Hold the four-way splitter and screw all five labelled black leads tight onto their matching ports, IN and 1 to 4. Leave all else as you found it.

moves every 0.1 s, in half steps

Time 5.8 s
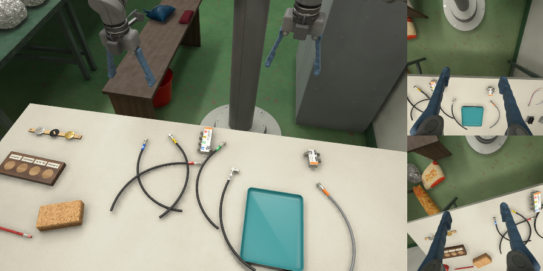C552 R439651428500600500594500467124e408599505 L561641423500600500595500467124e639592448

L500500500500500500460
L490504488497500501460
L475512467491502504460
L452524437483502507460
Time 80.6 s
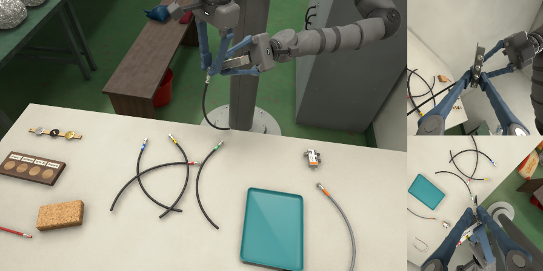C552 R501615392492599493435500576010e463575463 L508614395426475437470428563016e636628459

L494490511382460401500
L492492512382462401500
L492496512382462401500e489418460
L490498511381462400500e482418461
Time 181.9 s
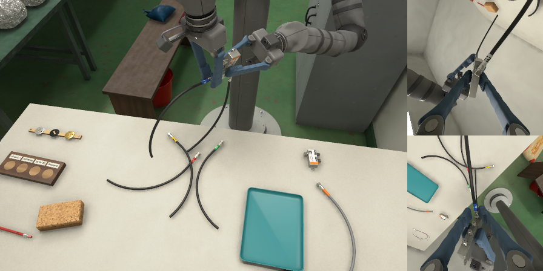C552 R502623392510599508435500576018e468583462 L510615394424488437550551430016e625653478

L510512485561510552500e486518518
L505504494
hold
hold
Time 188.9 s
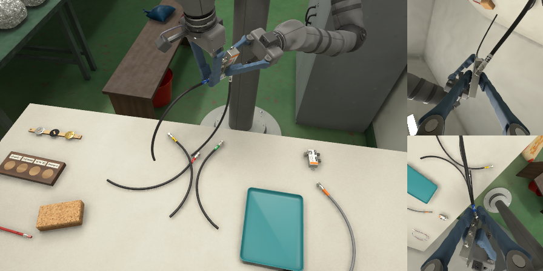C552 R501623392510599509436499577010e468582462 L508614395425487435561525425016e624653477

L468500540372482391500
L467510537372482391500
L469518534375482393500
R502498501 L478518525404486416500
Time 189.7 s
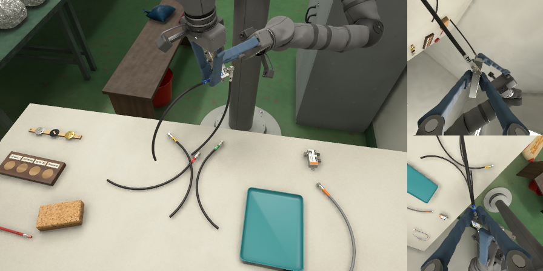C552 R501623392510599509436499577010e469582462 L503616402424488437548424457016e631641467

hold
R500500500500500500510
R500500500500500500508
hold
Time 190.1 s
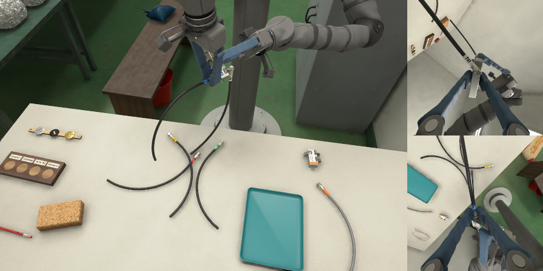C552 R501623392510599509436499577017e469582462 L503616402423488437548424457016e631641467

hold
L500500500
hold
L500500500501500503500
R500500500500498500500 L505494494529504526500
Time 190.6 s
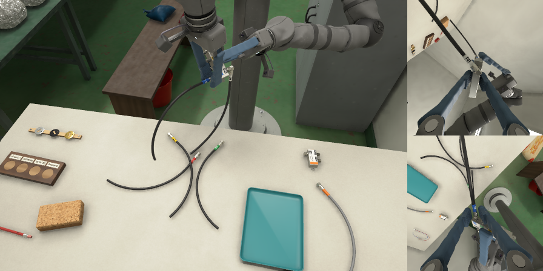C552 R501623392510599509436499577018e469582462 L503616402423488437548424456016e631641467

L515484485565510556500
L524480476599514583500e483542534
L529482470618518599500e478546538
L531490466626520605500
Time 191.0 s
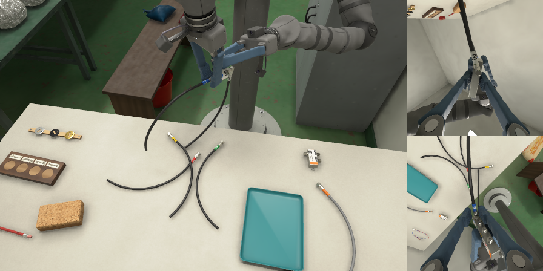C552 R501623392510599509435499576018e469582462 L506614399424488436565477427016e629646471

L530498464626520608500
L530510464626520608500
L527518465625518607500
L521518473596514584500
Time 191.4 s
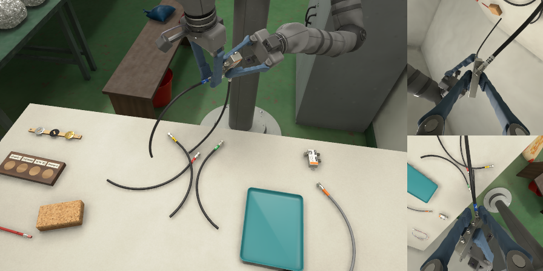C552 R501623392510599509435499576018e469582462 L510616393424488436546560434016e624653478

L513512484560508554500
L505504494
hold
L500500500504500502500
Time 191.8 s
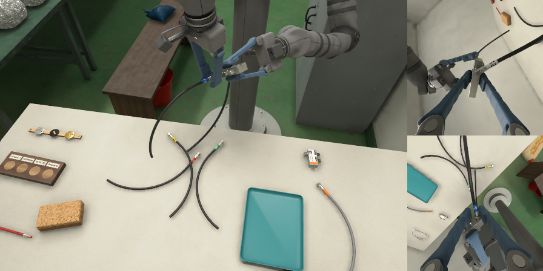C552 R501623392510599509435499576018e469582462 L511617392425487436533577446016e621657481

hold
hold
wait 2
R500500500500500500489
hold
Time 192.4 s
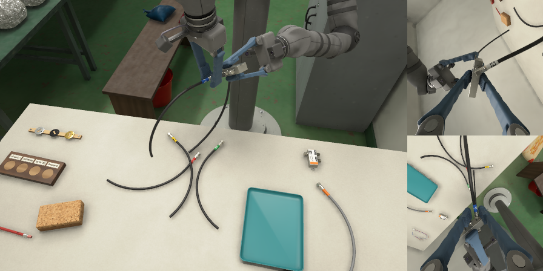C552 R501623392510599509435499576018e469582462 L511616392425487436533577446016e621657481

hold
hold
R503500499 L496500503502502501500
hold
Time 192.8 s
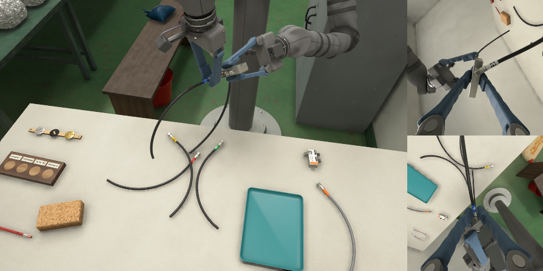C552 R501623392510599510435499576011e469582462 L511616391425487435534577446016e621657481

R503500499500500500495
hold
L496500503498502499500
L492492512470498475500
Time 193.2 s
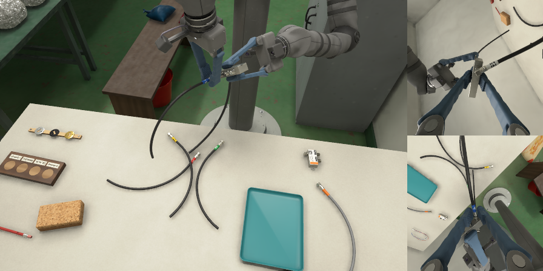C552 R501623392510599510435499576011e469582462 L511616391425488435534577446016e621656481

L485484519434490445500
L477480531401486417500
L472484537382482401500e536456456
R503498499500500500504 L468488540374482395500e539448450
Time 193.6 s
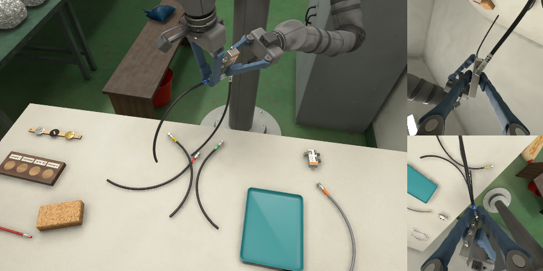C552 R501623392510599510435499576010e469582462 L509614395425487435561525425016e624653478

L466500539372482391500e537444450
L467510537372482391500
L470518532374482392500
L477518522402488416500
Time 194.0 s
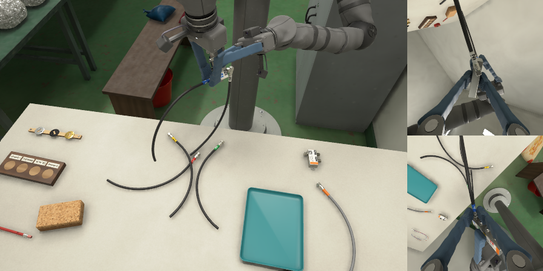C552 R501623392509599510435499576010e469582462 L504615401425487435559442444016e628646471

L486512513
L495506506472498476500
hold
hold
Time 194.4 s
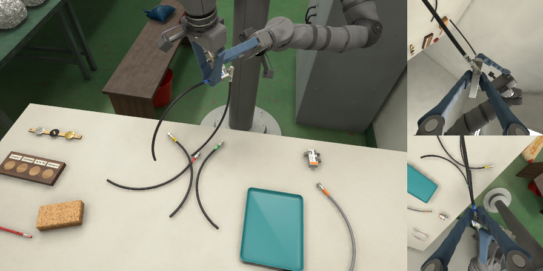C552 R501623392510599510435499576010e469581462 L503617402424487436549424458016e630642468

R500502500
hold
hold
hold
R500500500500500500510
R500500500500500500508
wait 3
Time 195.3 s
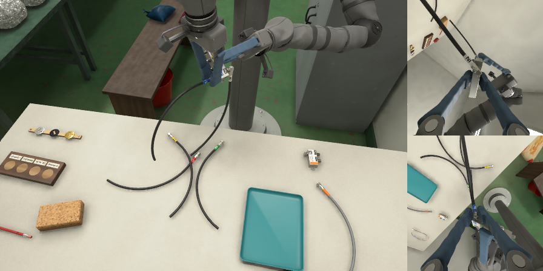C552 R501623392510599510435499576018e469581461 L502616402424487437549424458016e630642468

hold
hold
hold
L502496496515502510500
L510488489550508539500
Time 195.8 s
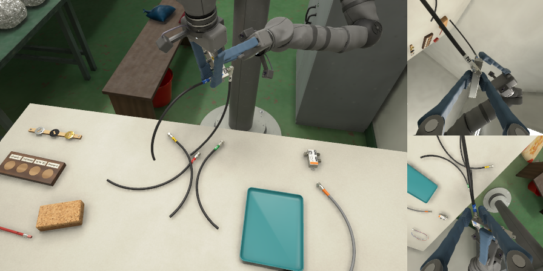C552 R501623392510599510435499576018e469582461 L503616402424487436549424457016e630642468

R500500500499500502500 L519480481585514571500
L525480473610518593500e481544537
L531484466620520603500e476548542
L533494463625520607500e473546543
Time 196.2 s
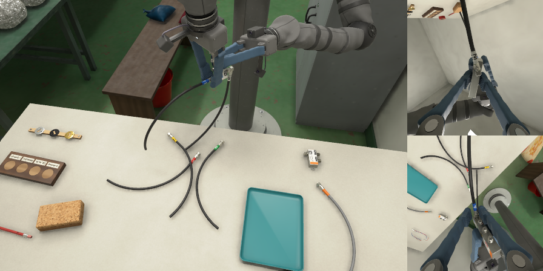C552 R501623392509599509435499576018e469582462 L506614399424488436565477427016e628648472

L533504463626520608500
L529514465627520611500
L523518469614518597500
L515516479580512568500
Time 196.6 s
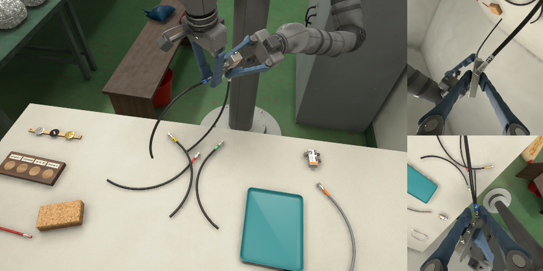C552 R501623392509599509435499576018e469582462 L510615393424487436546560434016e624654479

L508508488543506538500
hold
L500500500
hold
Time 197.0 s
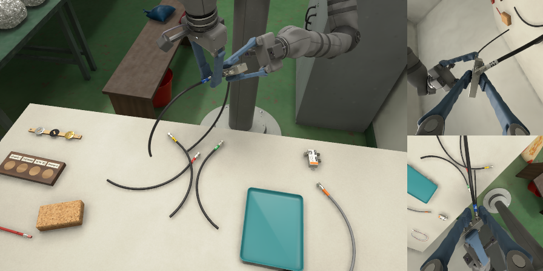C552 R501623392509599509435499576018e469582462 L511616392425487436533578446016e621656481

hold
hold
R501502498498500499489
hold
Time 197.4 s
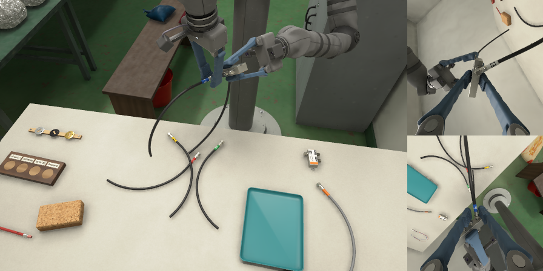C552 R501623392509599509435499576018e469582462 L511616392425487436533578446016e621657481

hold
hold
R503498499
hold
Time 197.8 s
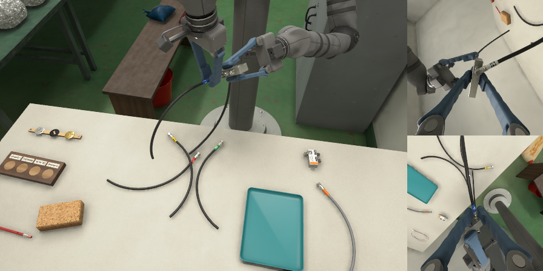C552 R501623392509599509435499576011e469582462 L511617391425487435533577446016e621657482

R503498499500500500495
L493494510476498481500
L485486519441492449500
R503498499501500498504 L478480529406486420500
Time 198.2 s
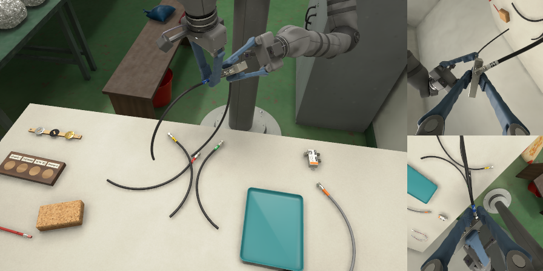C552 R501623392509599509435499576010e469582462 L511616392425487435540569440016e621656481

L472482537387482401500
R504498500 L468490540377482394500
L468498540374482392500e541442447
L467510537373482389500e542436445
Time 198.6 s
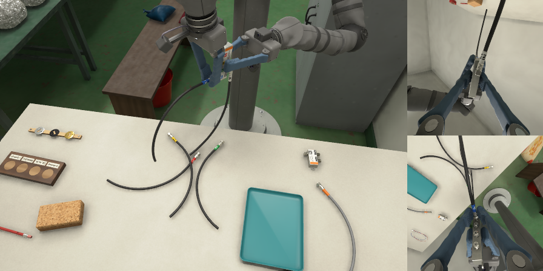C552 R501623392509599510435499576010e469582462 L507613397425487435566497425016e625651475

L469520534373482389500
L476520526394486409500
L485516515432492440500
L494508508
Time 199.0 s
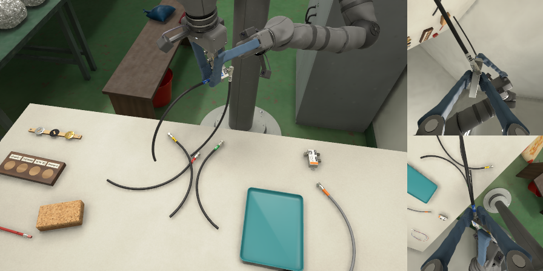C552 R501623392509599509435499576010e469582462 L503616402425487436552428454016e630643469

hold
hold
hold
R500500500500500500510
R500500500500500500508
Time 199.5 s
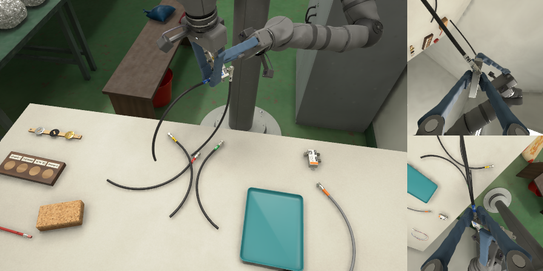C552 R502623392510599509435499576010e469582462 L503616402424487436549423458016e630642467

hold
hold
hold
hold
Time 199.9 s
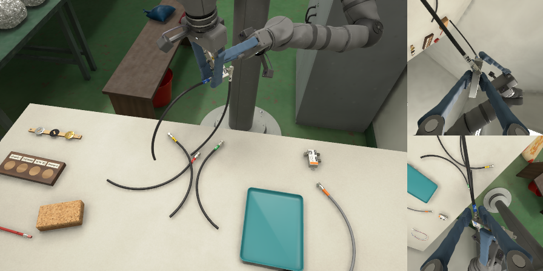C552 R502623392510599509435499576018e469582462 L502617402424487436548424457016e630642467

hold
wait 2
L505494494521504520500
R498500499 L512484486559510551500
L521480477594516580500
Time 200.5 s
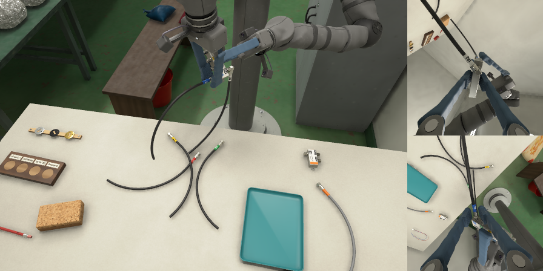C552 R502623392510599509435499576018e469582462 L503616401424487436553432450016e630643468

L526480471614518597500
R500500500498500499500 L531488466624520605500
L532496465626520608500
R500500500 L533508463626520608500e470546545
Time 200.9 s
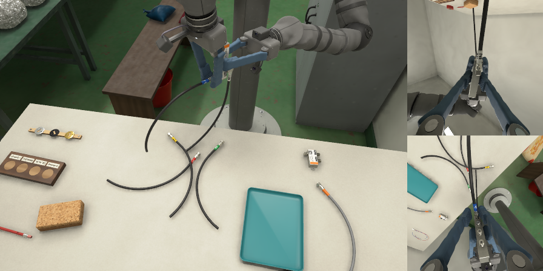C552 R501623392510599509435500576018e468582462 L507614397424488436564506423016e626650475

L529516465626520610500e466544543
L521518473604516590500e472536537
L513514484568510560500
hold
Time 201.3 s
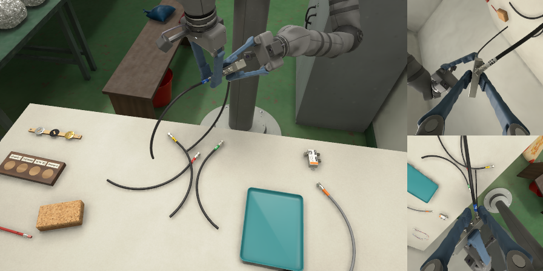C552 R501623392510599509435500576018e468582462 L511616392424487436537573442016e623656480

L501500498
hold
hold
R500500500500500500489
